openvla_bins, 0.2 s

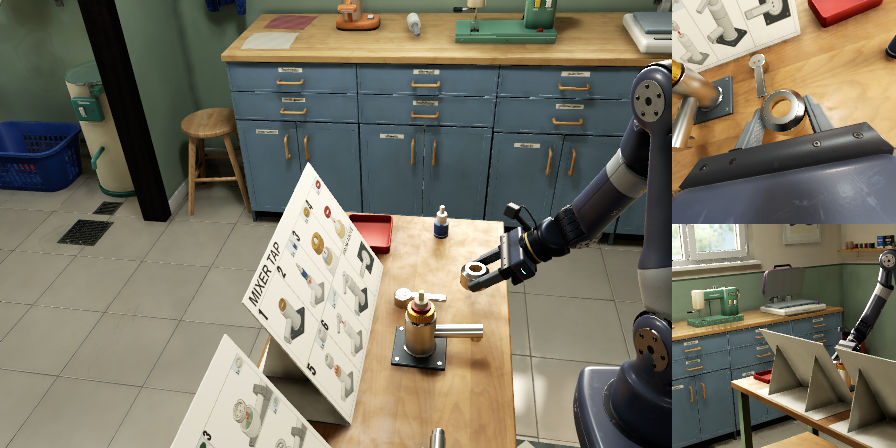R 284 105 1199, -73 45 51, 20 -57 80, 56. Camera 1649, -6 -82 -58

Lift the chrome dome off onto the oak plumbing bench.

129 142 139 129 127 128 106
